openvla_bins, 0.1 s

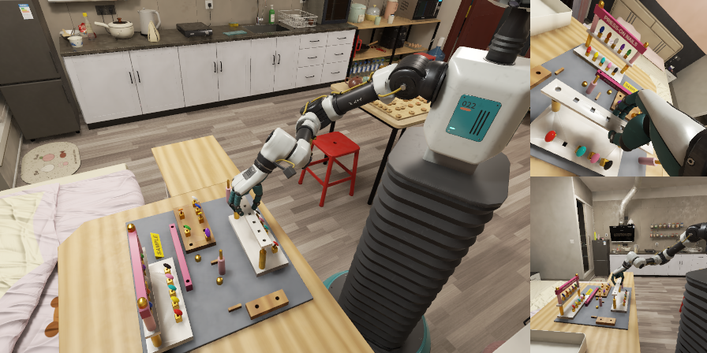R -55 97 927, -3 81 59, -91 22 -35, 27, tips 15 25 124, 24 67 125, 7 67 125, -10 42 56, -22 42 51. Base. Camera 801, 5 -78 -62

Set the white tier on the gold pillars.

127 129 128 128 128 128 33 128 128 128 128 128 128 128 128 128 128 128 128 128 128 128 128 128 128
